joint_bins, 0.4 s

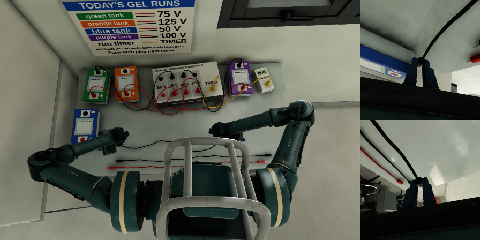R joints 86 33 -121 124 -110 102 13, 304 -242 101, 1 -60 -80, 99 -9 8, 12. L joints 75 69 -119 118 -134 92 -11, 298 439 50, -6 61 -79, -97 -23 -11, 12. Torso joints 455. Base. Camera 60 59 1193, 30 -1 -95, -3 -100 0

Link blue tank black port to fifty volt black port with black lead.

152 130 167 137 159 123 156 0 141 161 145 154 139 113 148 0 128 128 128 128
